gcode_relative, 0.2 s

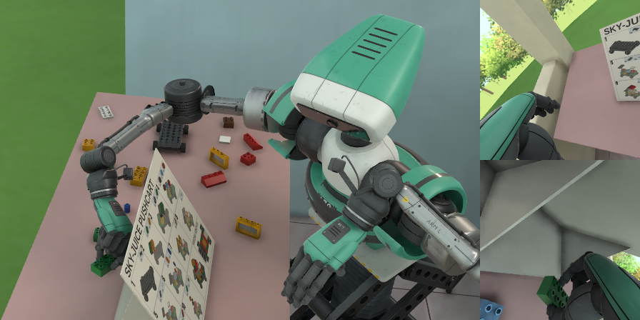R 599 -187 85, 44 15 -89, -34 94 -1, 15, tips 15 25 124, 15 67 125, 6 45 63, -10 43 56, -22 42 51. L 416 269 322, 0 0 -100, -100 0 0, 96, tips 15 12 123, 21 -106 124, 4 -106 125, -12 -107 122, -28 -104 102. Base. Camera 1135 985 1251, -49 -66 -57, -83 55 8

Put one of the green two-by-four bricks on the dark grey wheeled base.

T1 G91 G1 X0.0 Y0.0 Z0.0 A0.0 B0.0 C0.0 S0.4
M100 (base) 0.1 0.1 -0.9
